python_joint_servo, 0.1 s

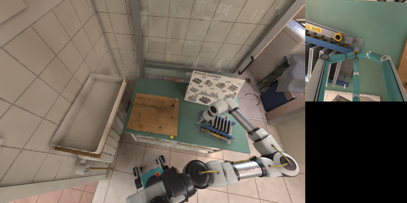R joints 91 110 -86 114 -90 87 152, 312 -524 75, 0 -1 -100, 85 52 0, 6, tips 0 -10 199, 7 5 199, -8 5 199. Torso joints 245. Base. Camera 154 -32 992, 47 -18 -86, -36 -93 0
arm.servo_j([1.595, 1.924, -1.502, 1.988, -1.564, 1.519, 2.657])
arm.gripper.move(0.006)
arm.move_thumb(0.000, -0.010, 0.199)
arm.move_index(0.007, 0.005, 0.199)
arm.move_middle(-0.008, 0.005, 0.199)
torso.move(0.245)
base.move(0.000, 0.000, 0.000)

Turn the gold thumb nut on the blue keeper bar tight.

arm.servo_j([1.599, 1.924, -1.526, 1.984, -1.565, 1.505, 2.742])
arm.gripper.move(0.015)
arm.move_thumb(0.000, -0.013, 0.201)
arm.move_index(0.009, 0.011, 0.201)
arm.move_middle(-0.014, 0.003, 0.201)
